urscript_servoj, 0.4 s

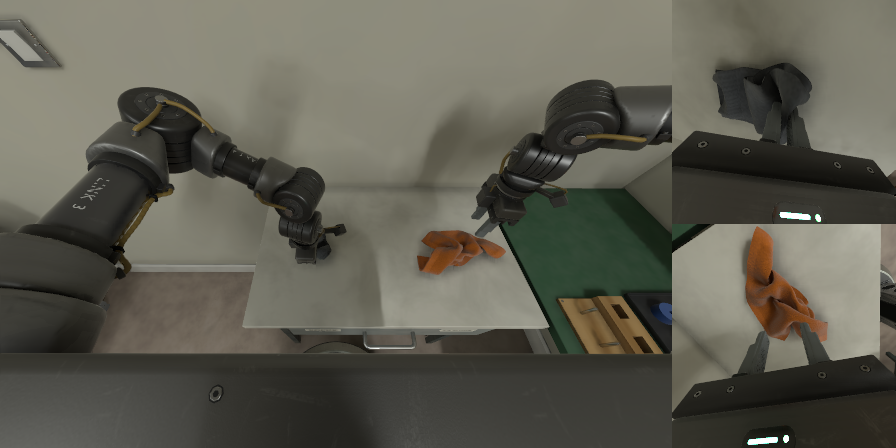R joints 113 52 -121 118 -72 6 73, 452 -367 952, 0 0 -100, -98 17 0, 44. L joints 90 6 -116 115 -69 -22 104, 436 71 833, 21 -1 -98, -98 4 -21, 10. Torso joints 736. Base. Head 0 55. Camera 122 -1 1421, 57 0 -82, 0 -100 0
servoj([1.9657, 0.9092, -2.1132, 2.0582, -1.2616, 0.1070, 1.2749]) # right
rq_move(152) # right
servoj([1.5783, 0.1110, -2.0234, 1.9986, -1.2023, -0.3793, 1.8238]) # left
rq_move(233) # left
set_torso([0.736])
set_base([0.000, 0.000, 0.0000])
set_head([0.0011, 0.9593])

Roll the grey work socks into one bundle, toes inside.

servoj([1.9655, 0.9064, -2.1130, 2.0529, -1.2620, 0.1101, 1.2725]) # right
servoj([1.6508, 0.1704, -1.9430, 1.7402, -1.1962, 0.1440, 1.6010]) # left
rq_move(243) # left
